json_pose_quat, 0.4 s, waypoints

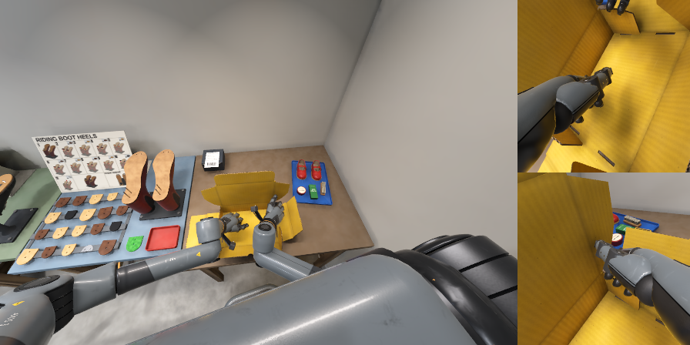R 451 -155 90, 67 21 -71, 15 -98 -15, 0, tips 67 95 80, 27 81 105, 6 85 111, -16 78 105. L 406 15 41, -11 13 -99, -72 67 17, 0, tips 67 -95 79, 27 -81 105, 6 -101 115, -16 -79 105. Base. Head -17 52. Camera 121 -23 804, 59 -18 -78, -30 -95 0
{"right": {"position": [0.451, -0.155, 0.090], "rotation": [0.097, -0.924, -0.045, -0.368], "gripper": 0.000, "thumb": [0.067, 0.095, 0.080], "index": [0.027, 0.081, 0.105], "middle": [0.006, 0.085, 0.111], "ring": [-0.016, 0.078, 0.105]}, "left": {"position": [0.406, 0.015, 0.041], "rotation": [0.027, 0.399, -0.913, -0.081], "gripper": 0.000, "thumb": [0.067, -0.095, 0.079], "index": [0.027, -0.081, 0.105], "middle": [0.006, -0.101, 0.115], "ring": [-0.016, -0.079, 0.105]}, "base": [0.000, 0.000, 0.000], "head": [-0.301, 0.902]}

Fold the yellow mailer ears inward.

{"right": {"position": [0.452, -0.155, 0.087], "rotation": [0.101, -0.922, -0.045, -0.370], "index": [0.028, 0.081, 0.104], "ring": [-0.016, 0.080, 0.106]}, "left": {"position": [0.386, 0.064, 0.139], "rotation": [0.014, 0.144, -0.983, -0.114], "thumb": [0.066, -0.096, 0.079], "index": [0.028, -0.081, 0.105], "middle": [0.006, -0.085, 0.111], "ring": [-0.016, -0.079, 0.106]}, "head": [-0.298, 0.900]}
